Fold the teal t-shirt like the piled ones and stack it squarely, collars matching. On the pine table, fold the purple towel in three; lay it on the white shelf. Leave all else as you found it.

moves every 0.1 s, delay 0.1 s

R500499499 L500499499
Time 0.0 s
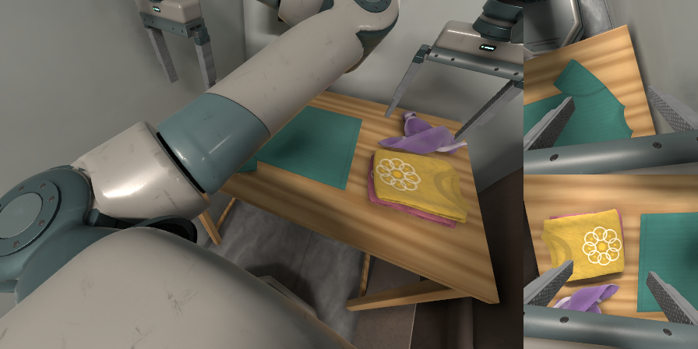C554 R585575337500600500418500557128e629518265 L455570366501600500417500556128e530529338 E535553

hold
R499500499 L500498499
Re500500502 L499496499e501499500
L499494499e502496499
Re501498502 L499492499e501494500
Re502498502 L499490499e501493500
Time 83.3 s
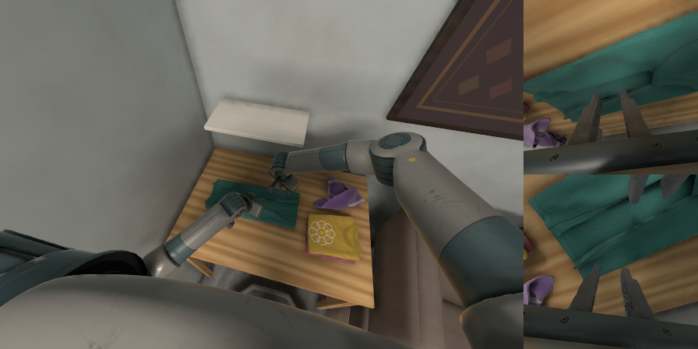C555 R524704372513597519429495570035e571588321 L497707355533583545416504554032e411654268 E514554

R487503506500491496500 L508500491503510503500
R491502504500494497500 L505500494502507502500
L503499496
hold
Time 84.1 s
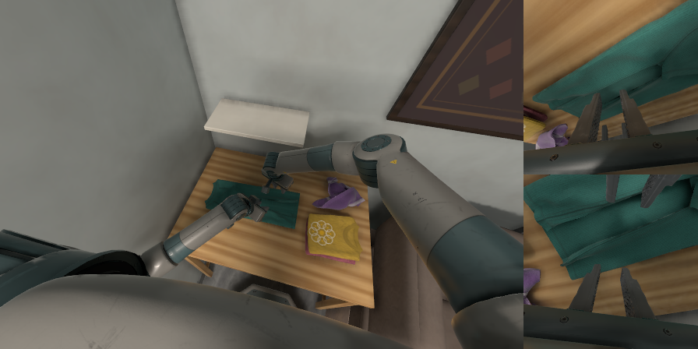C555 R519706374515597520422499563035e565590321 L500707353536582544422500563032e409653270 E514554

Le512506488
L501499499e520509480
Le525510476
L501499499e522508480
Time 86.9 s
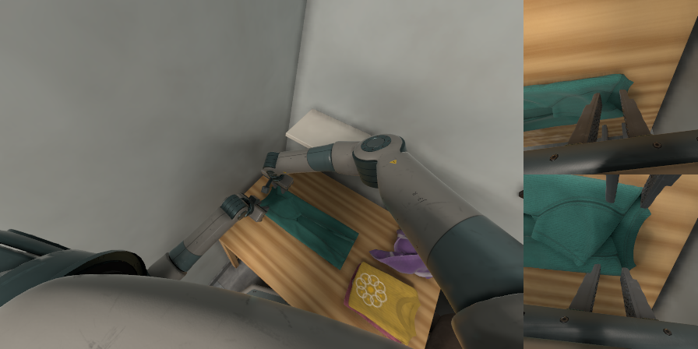C555 R519706374515597520422499563035e565590321 L500707353536582544422500563033e418656261 E514554

R508514513498500501500 L502510500
R507515513 L502510501
R506514509499500501500 L502510501
R504513506499500500500 L501509501
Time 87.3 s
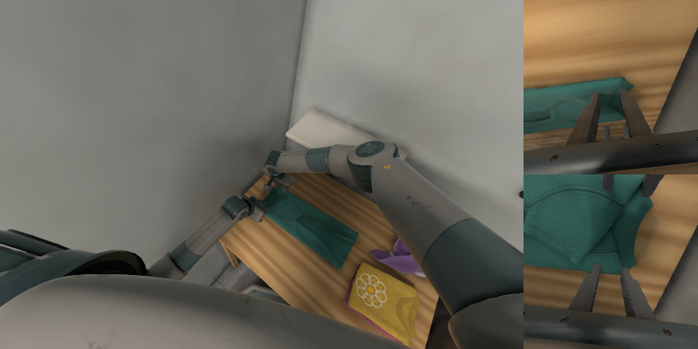C555 R521711378514597518422500563035e562595319 L500710354536582544422500563035e419657261 E514554

R502511503 L501509500501500500500
R501510501 L500508499
R501509500 L500508498
R501508499 L500507499
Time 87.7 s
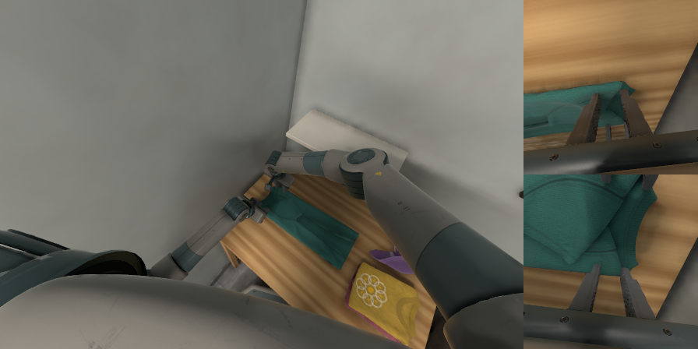C555 R522715380515597517422500563035e559599317 L500714354536582544422500563035e419657260 E514554

R501507499 L501507499
R501506499 L501507499
hold
R501501498500500500495 L500502498500500500495
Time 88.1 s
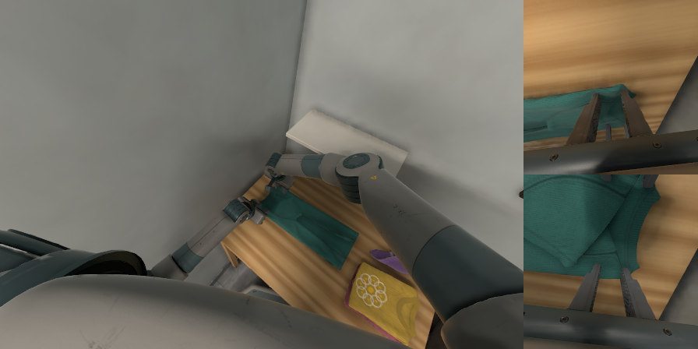C555 R522718380515597517422500563035e557601317 L500716354536582545422500563035e419657260 E514554

L500502498
R502501498500500501493 L501502498499500500494
R502501497 L502502497
R503501497500500500494 L502502497499500501493
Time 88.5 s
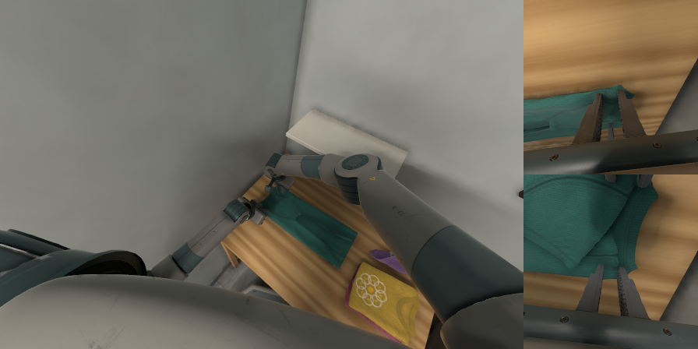C555 R523718380514597517422500563024e558601317 L501716354537582545422500563024e419657261 E514554

R503501497 L503502497
R503501497500500500493 L502502497500500501494
R503501496 L503502496
R504501496500500500496 L502502496500500500496
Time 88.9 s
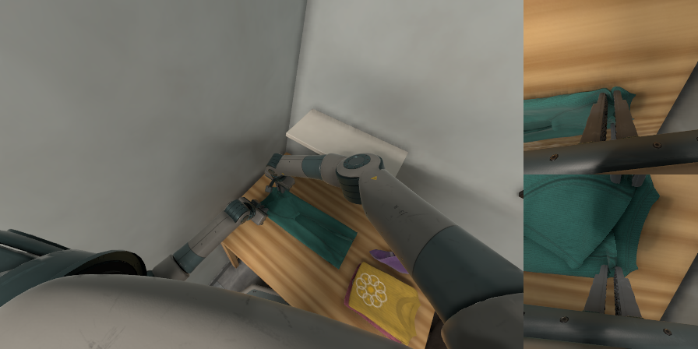C555 R523718380514597517422500563012e558601317 L501716354536582545422500563012e420657261 E514554

L503502496
R504501497 L502502497499500500495
R504501497 L503502496
R504501496
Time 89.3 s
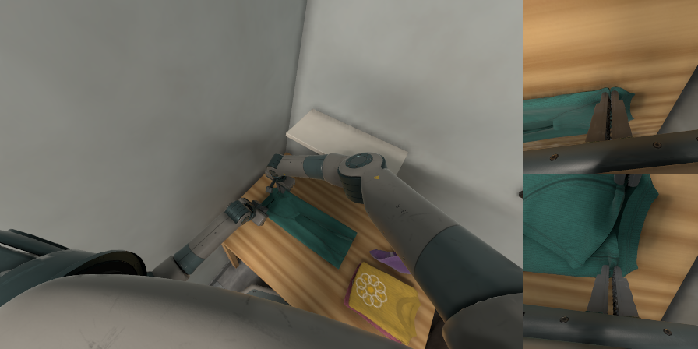C555 R523717379514597518422500563007e560600317 L502716353537582545422500563003e420657260 E514554

R504501497
L502501497
hold
hold
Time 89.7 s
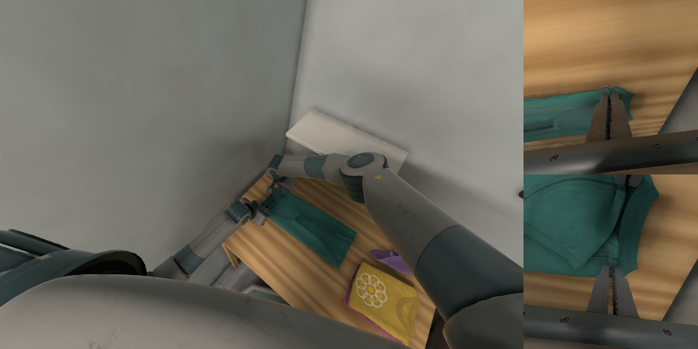C555 R524717379514597518422500563007e560600317 L502716353536582545422500563003e421657260 E514554

hold
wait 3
R503495497501501501500 L501495498501500502500
R503488497502501503500 L502489497502500503500
R504483497503500504500 L503483497503500504500
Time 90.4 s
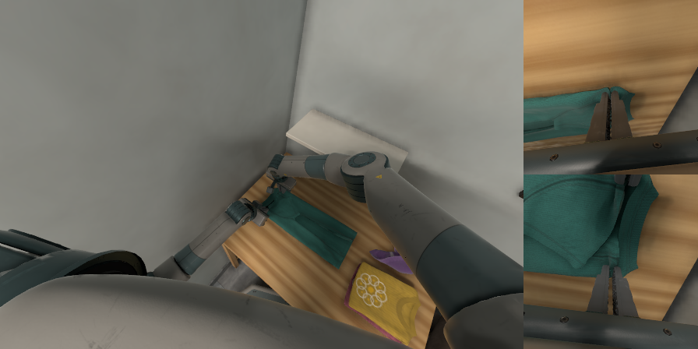C555 R524717378514597518423499563007e561600317 L502715353536582545423499563003e421657260 E514554

R504480497503500504495 L504480497504500504500
R504480495504500504500 L504480496504500504500
R505480495504500504500 L505481495504500504500
R506481494503500505500 L506482495504500505500
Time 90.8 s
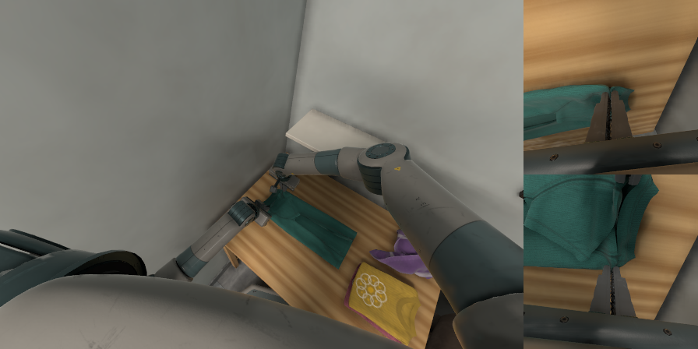C555 R525710377509597523423492563003e572593319 L503709351532582549423492563003e423658258 E514554

R507482494503500505500 L507482494504500505500
R507483493503500505500 L507483494503500505500
R507484493504500504500 L507483493503500504500
R508485493504500504500 L508485493503500504500
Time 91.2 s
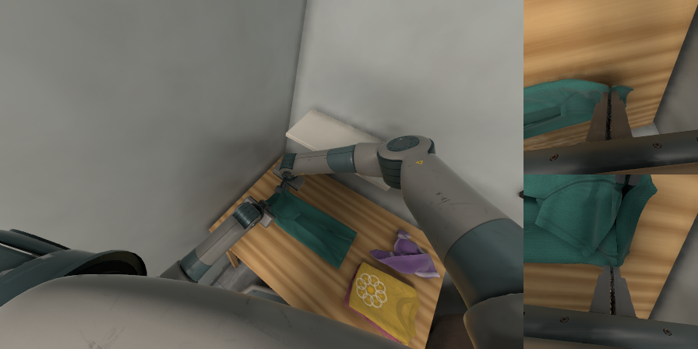C555 R527705376504597526423487563003e579589319 L505704350528581551423486563003e425658256 E514554

R508485492503500504500 L509485493504500504500
R509486492503500504500 L509486492504500504500
R510487491502500504500 L509486492503500504500
R511487490502500503500 L510487491503500503500
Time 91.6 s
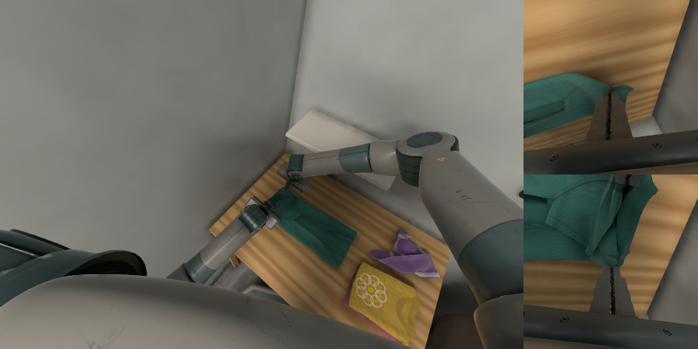C555 R530700373499595530424480562003e589585318 L508699347524580555424480562003e430659254 E514554

R512487489502500503500 L512488490502500503500
R513488488503500503500 L513489488502500503500
R514488487503500503500 L515488487503500503500
R516489486503500503500 L516488486503500503500
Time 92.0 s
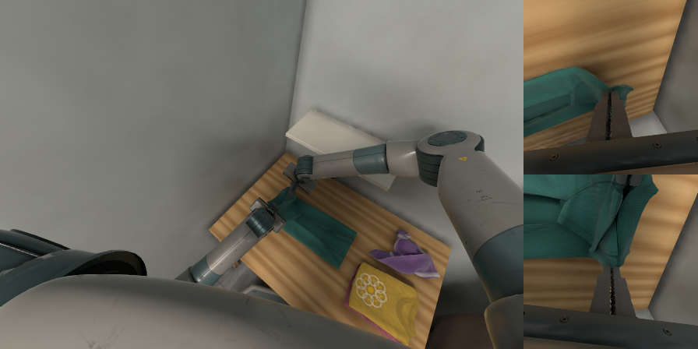C555 R535696370496594533425476561003e598582316 L513695344521580557425476562003e435659252 E514554

R517489485502500503500 L517488485503500503500
R518489484502500503500e527492489 L518489484502500503500
R519489483502500503500 L519490483502499503500
R520490482502500503500 L520490483503500503500
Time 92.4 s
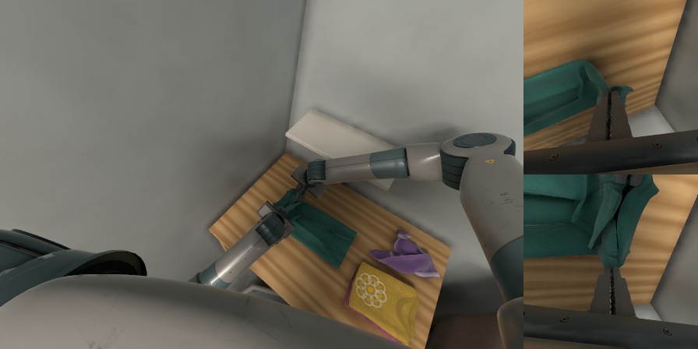C555 R540693366493594535426472561003e605580313 L518692340519579559426472561003e439660250 E514554

R521491481502500503500 L521491482503500503500
R522492481502500503500 L522491481503500503500
R523492480503500503500 L523492480502500503500
R523493479503500503500 L524492480502500503500
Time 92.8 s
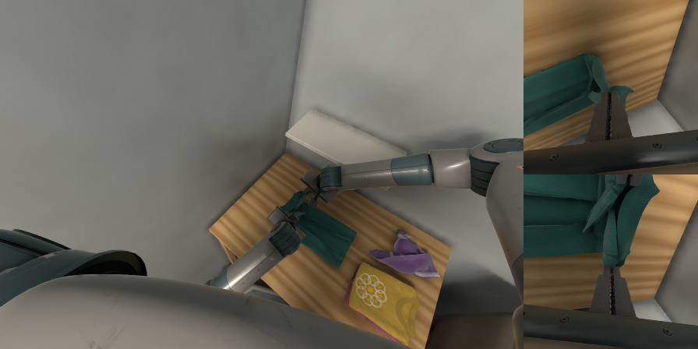C555 R548690359490592537427468560003e618579306 L526689333515577561427467560003e448659245 E514554

R522493480502500503500 L523493480502500503500
R516495486 L516494486502500502500
R508497492501500501500 L508497492
hold
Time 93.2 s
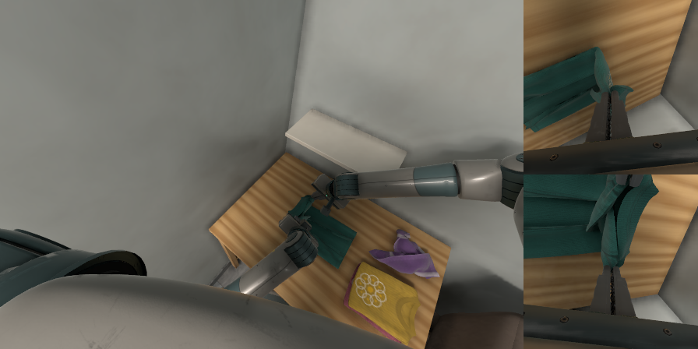C554 R554688355487591539428464559003e625578300 L532687329513577563428464559003e453659243 E514554

hold
hold
L499499499
hold
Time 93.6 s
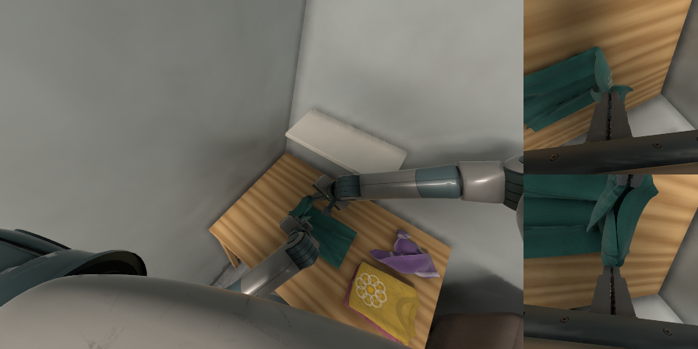C555 R554689354487591540428464559003e626579299 L532687328513577563428464559003e454659242 E514554

hold
L498500498
R498499500
hold
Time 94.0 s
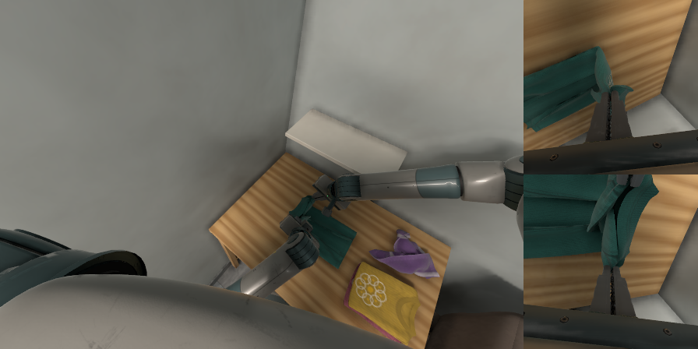C555 R554689354487591540428464559003e626579299 L532687328513577563428464559003e453659242 E514554

hold
hold
hold
R498499500 L498499500
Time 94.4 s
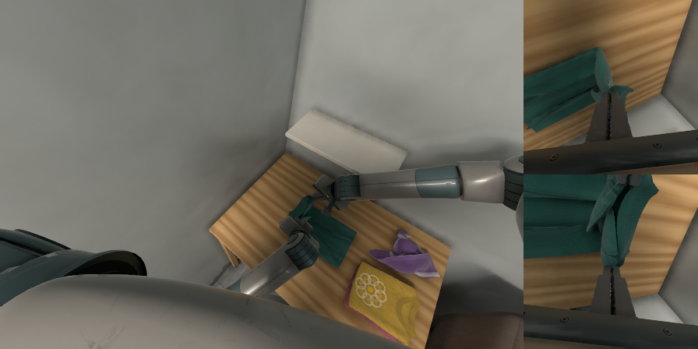C555 R554689354487591540428464559003e626579299 L532687328513577563428464559003e453659242 E514554

R497499501 L496499501 B499499498
R494499502500499500500 L494499502500499500500 B499499496
R492499504 L492499503 B498498495
R489499506500498500500e489497510 L490499505500498500500 B497497494
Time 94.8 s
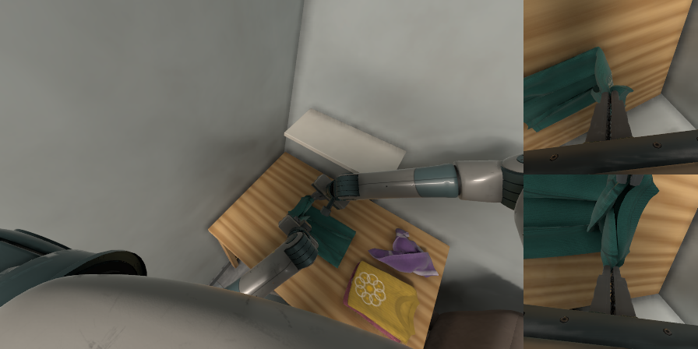C555 R553689355487591539427464559003e625579300 L531687329513577563428464559003e453659242 E514554

R486499508500498500500 L488499507500498500500 B497496492
R483498509500497500500 L486499508500497500500 B497496490
R481499511500497500500 L484500509500497500500e492502507 B496496488
R479499513500497500500 L482500510501496500500 B495495487
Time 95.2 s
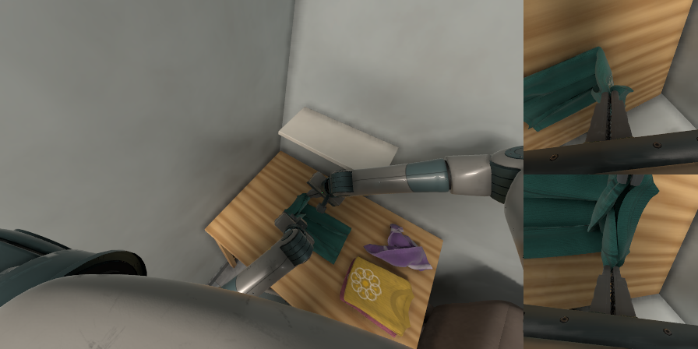C555 R548689358486591539426464557003e620578304 L527688331511577563426464557003e451659243 E514554

R476499513500497500500 L479499511501496500500 B495494486
R474498513501496500500 L478499511500496500500 B494494485
R473499514501496500500 L477499512500496500500 B494494484
R471499515501496500500e474497517 L476499512500496500500 B494494484
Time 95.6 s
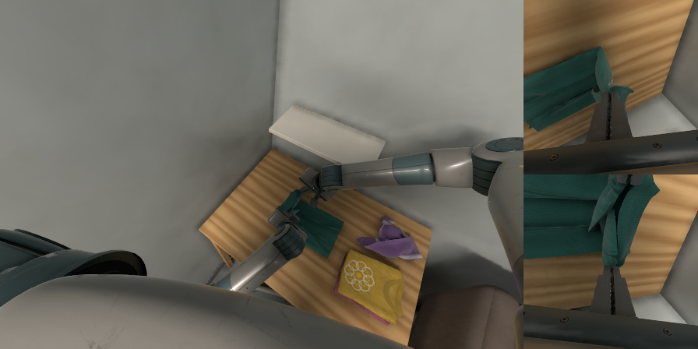C555 R540688363484591538423464553003e613578309 L520687335509577564423464553003e448659245 E514554

R470499516500496500500e472498517 L474499512500496500500 B494493483
R469499516500495500500e471497517 L474499512500495500500 B494493483
R469499515500495500500 L473499512501495500500 B494493483
R469498514500495500500 L474499512501495501500 B493494483
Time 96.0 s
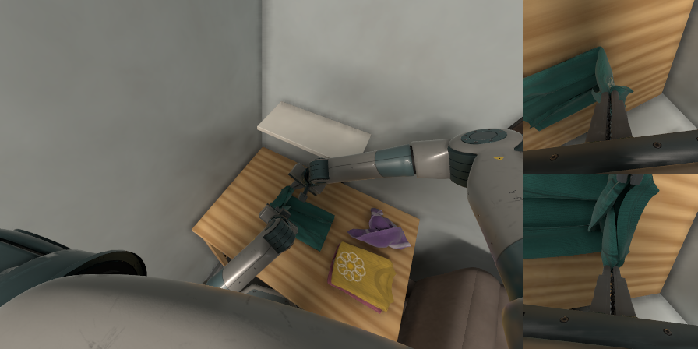C555 R530689368482591537421465549003e604577314 L512687340506577564421465549003e444660246 E514554

R469498514500496500500 L473499511500496501500 B493494483
R470498513501496500500 L474499510500496500500 B494493483
R471499512501496500500 L475499510500496500500 B495493484
R473500511500496501500 L477500510500495500500 B495494485
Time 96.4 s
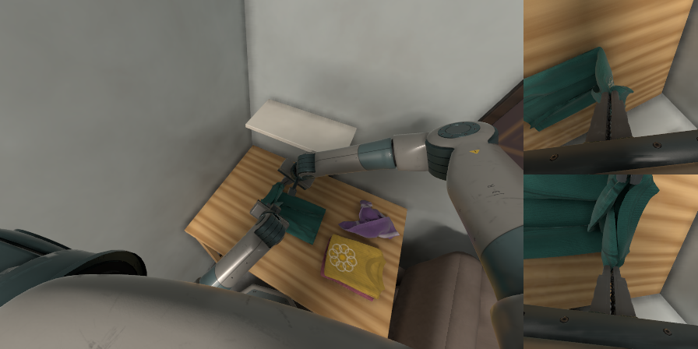C555 R520688373481591537418465545003e595578318 L503687344502577564418464545003e440660247 E514554

R474499511500496501500 L478500509 B495495486
R475498510 L478499507500496500500e489500506 B495495487
R476498508501497500500 L480499506501497500500 B495495488
R479499506501497500500 L483499505501497500500 B496496490
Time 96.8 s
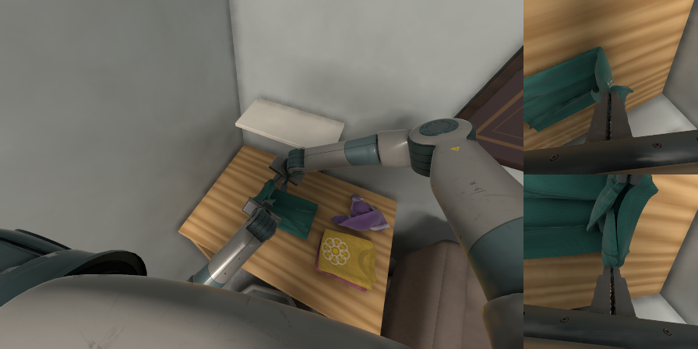C555 R512688377479591536417464542003e588578320 L496687346500577564416464542003e436660247 E514554

R483499505 L485499505500497501500 B497497491
R486499505500498500500e483498505 L488499504 B498497493
R489499504500498500500 L490499503500498500500 B498498494
R492499503 L493499502 B498499496
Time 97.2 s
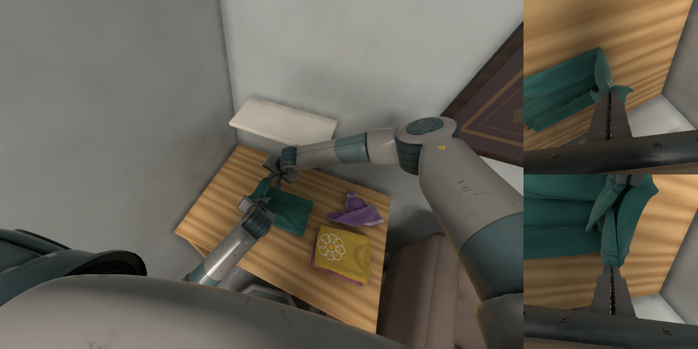C555 R507689379478591535415464540003e582578322 L492688348497577564416464540003e434659248 E514554

hold
hold
hold
hold
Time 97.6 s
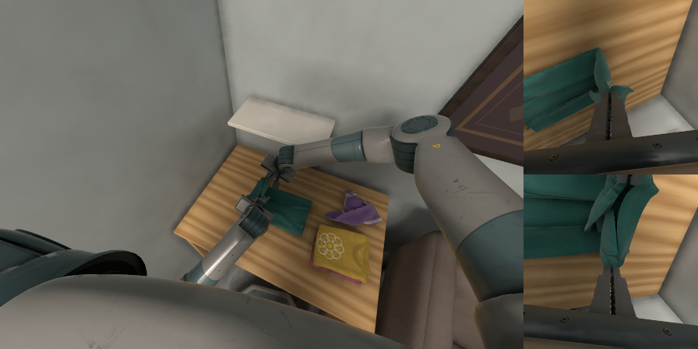C555 R505689379478591535415464539003e581578323 L491687349497576564415464539003e434659248 E514554

R500499499
hold
hold
hold
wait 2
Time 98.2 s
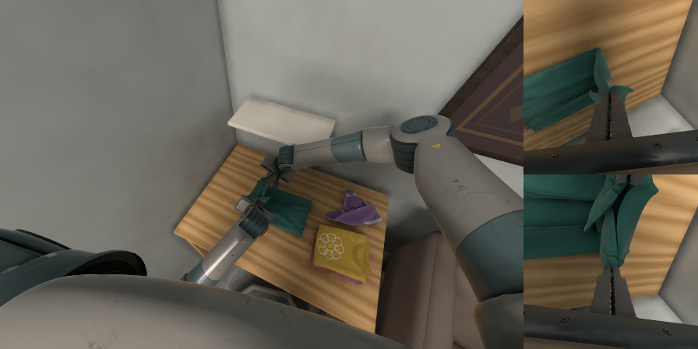C555 R505689379478591535415464539003e581578322 L491688348497576564415464539003e434659248 E514554

R501499499
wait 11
R510500494501500501500 L510500495501500501500
R520501490501500502500 L521501491501500502500
R529503487501500503500 L529502487501500503500
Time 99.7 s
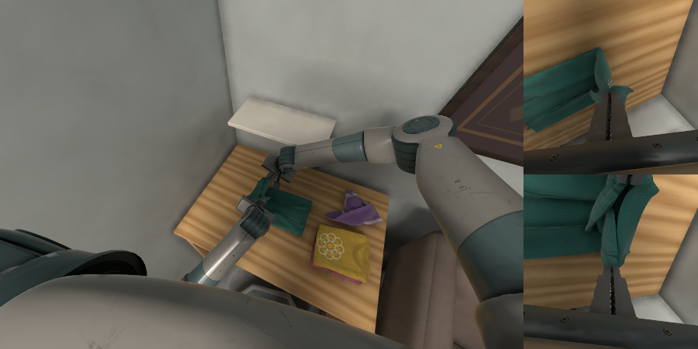C555 R508689378477591536415464539003e585578321 L494688347497576565415464539003e437660247 E514554

R531503486501500503500 L531503486501500503500
R530504486501500503500 L530504487501500503500
R528505487501500503500 L528505488502500503500
R526507487501500503500 L527505489
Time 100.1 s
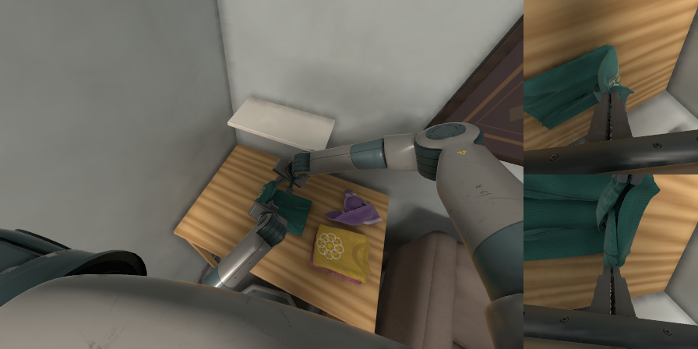C555 R517690375474589537417460538003e593579318 L502689344494575565416461538003e442660246 E514554

R525507488501500503500 L526506488501500502500
R524507489501500503500 L524507489501500503500
R523507490501500503500 L523507489
R521508490502500503500e520507487 L521508490502501503500
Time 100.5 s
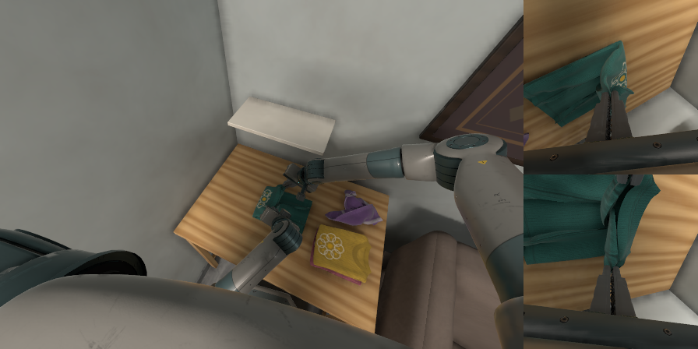C555 R526693371471588538418457538003e605582312 L511692340492574567418457537003e452659243 E514554

R520508491e518507487 L521508491e515498501
R519509491502500502500e517508487 L519508491501500503500e514498502
R517509492501500503500e516509487 L518509492501500503500
R516510492501500503500e515510487 L517510492501500503500
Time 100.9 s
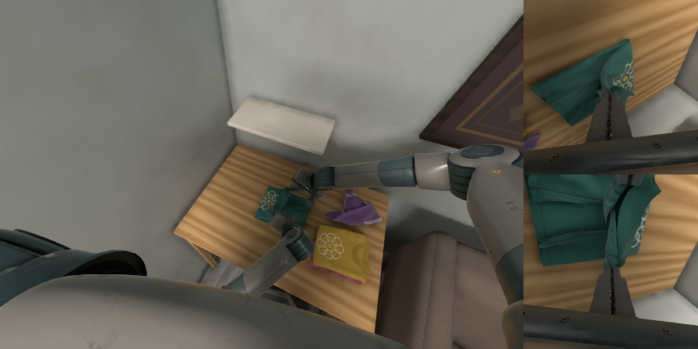C555 R532696369469587539419454537003e610584309 L518695338490573568419454537003e455659243 E514554

R516511492501500503500e514511487 L516511493e509499508
R515512493502500503500 L515512493501500502500e505500515
R514513493e512516484 L514513493502500502500e506499515
R512514494502500503500e512520482 L513514494501500503500e508499511
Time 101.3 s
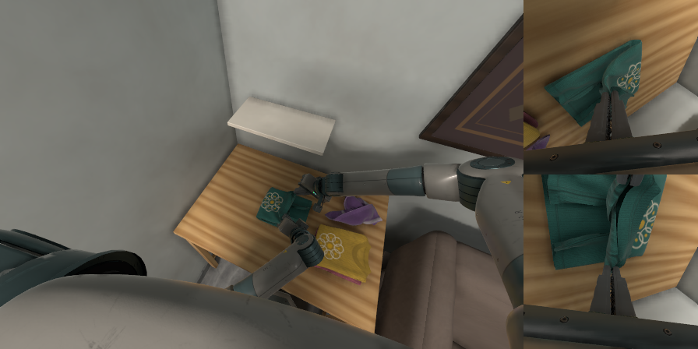C555 R538701366466585540421451536003e616589303 L524699336487571569421451536003e459658246 E514554

R511514495e510519483 L512515494501501503500e507499513
R511516494501500503500 L511515495501501503500e506499517
R509515495501500503500 L510515495501500502500e505499515
R506511497 L506510496
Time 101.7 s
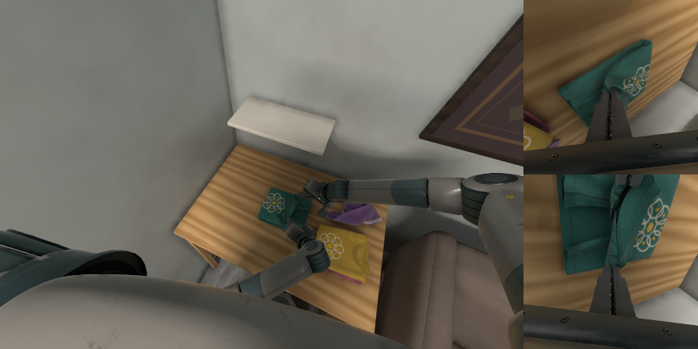C555 R542706365463583542423448536003e619595298 L528705334485570570423447536003e461658251 E514554

hold
L500501498
hold
hold
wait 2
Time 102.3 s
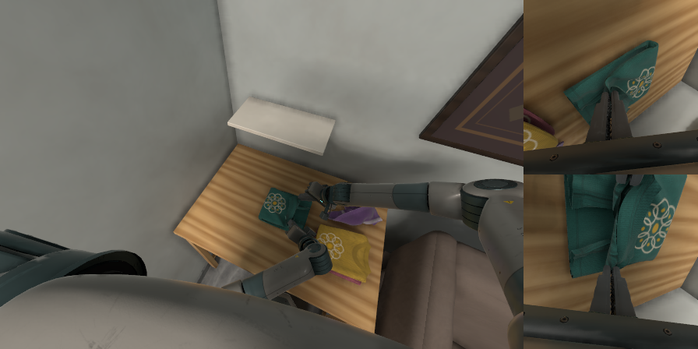C555 R543708364462583542423447536003e619596296 L529706333485570570423447536003e462658251 E514554

L499499500
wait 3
L499500500501500501500
hold
hold
L499499499500500500500
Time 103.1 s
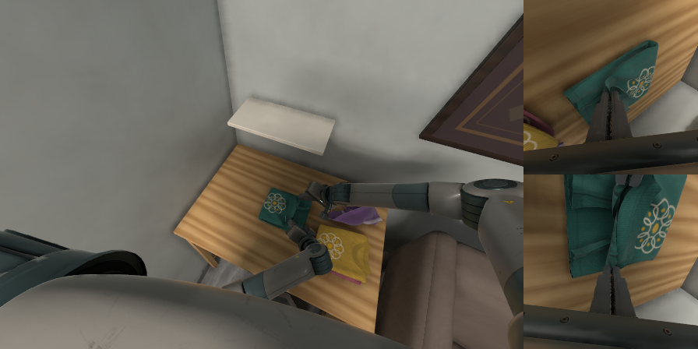C555 R543708364462583542423447536003e619596297 L529706334484569570423447535003e462658251 E514554

hold
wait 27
R500500498500500500510 L501500498500500500510e500500505
R502501496500500499516 L503502496500500499515e500500507
R504503495500500498500 L504503495499500498500e500500506
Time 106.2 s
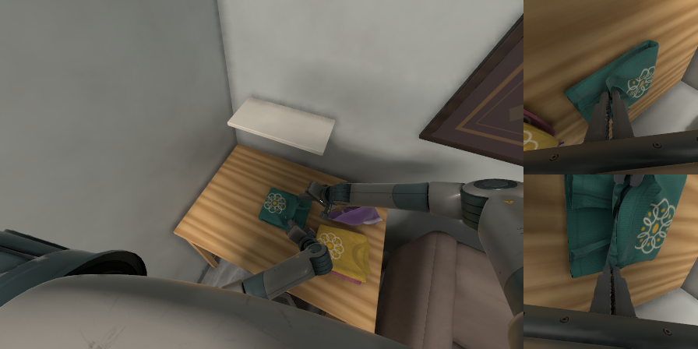C555 R543708364462583542423447536019e619596296 L529707333484569570423447535018e462658252 E514554

R505503495499500496505 L505504496498500496506
R506504495498500495500 L506503496498500495500
R507503495497500494500 L506503496498500494500
R508504495497500493500 L508504495497500493500
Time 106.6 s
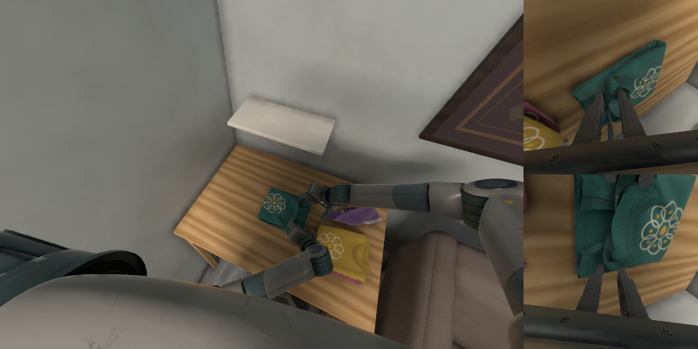C555 R546709363466585540421451536024e619596297 L531708332488572569421451536024e461658252 E514554

R510504494496500491500 L510505494496500491500
R511505492495500490500 L512505493495500490500
R513504492495500489500e492492510 L514504492495500489500
R514503492495500489500e493495508 L514504492495500489500
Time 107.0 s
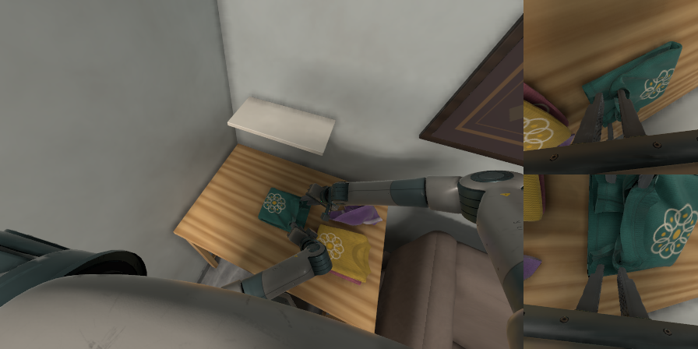C555 R549711361476590536416462539024e617593300 L536710330496576565416462538024e461658251 E514554

R514503490495500489500e494497506 L514503492495500489500
R514501491495500490500e494495507 L514503492495500490500
R514501491496500491500 L514501493496500491500
R513500492496500492500 L514500493497500492500e500500504
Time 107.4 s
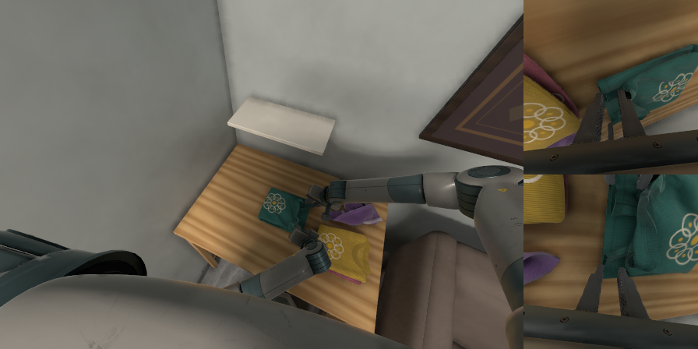C555 R554712358486594531412474540024e616591302 L541711328504579561412474540024e461658249 E514554

R512500491496500492500 L513500493497500492500e498501507
R510500493497500492500 L511500494497500493500e496501507
R507499494497500493503 L508499496497500493500
R504496496497500494500 L504497497497501494500
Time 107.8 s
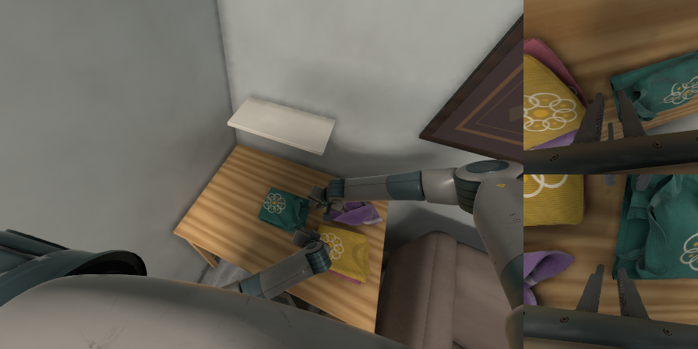C555 R558713356495596527410483541027e614589304 L545711326511581558410483541024e460658251 E514554

R501493498498500495500 L501493498498501495504
R500488499498500495500e497495504 L499488499498500496500
R499483499498500496503e501497501 L498483500498500496500
R498477500498500496500e503492501 L498478500498500496500
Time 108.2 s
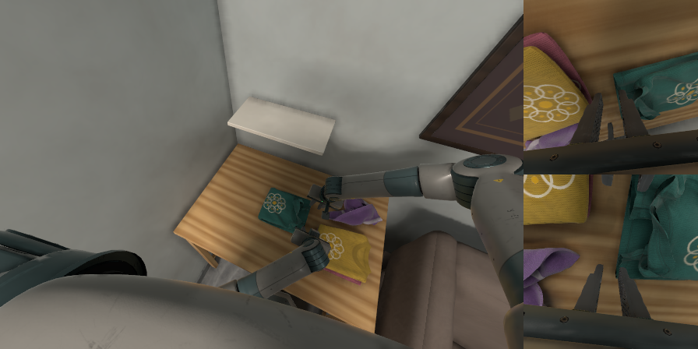C555 R559709355500597525410489541030e613587305 L545708325516581556410489541028e458658250 E514554

R498475500498500496500 L498475500498500496500
R497480500 L498480500
hold
hold
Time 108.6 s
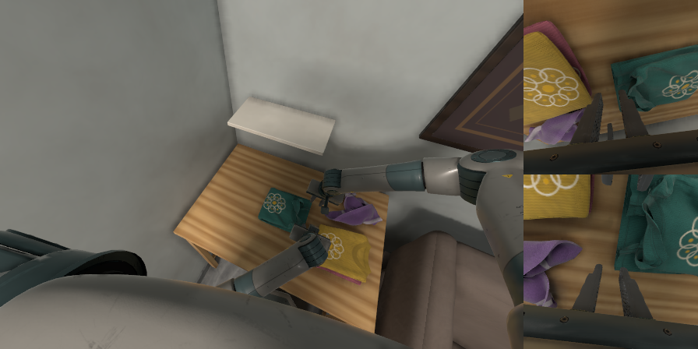C555 R559703356503597523409493541030e614584306 L545702326519582554409493542028e458658250 E514554

hold
hold
R487496503501500501500 L489495504502500501500
R475493506501500502500 L479492508503500501500
R465491509502500503500 L471490512504500502500
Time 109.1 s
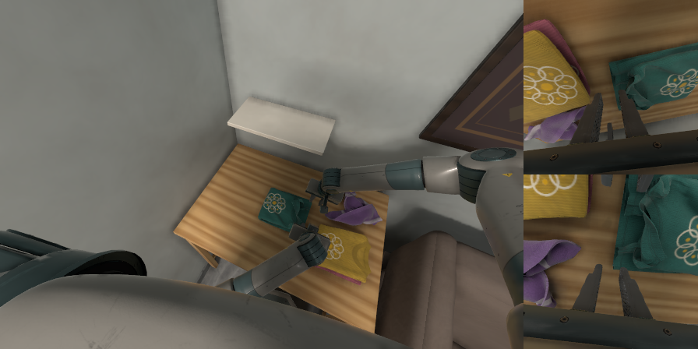C555 R555702357502597524409492541030e612584307 L542701327518581555409492542028e455659251 E514554

R462492510502500504497 L469491513504500502500
R463494511502501504500 L469494513505500502500
R463496511502500504500 L469496512505501503500
R463498512502500504500 L469499512504501503500e474501508
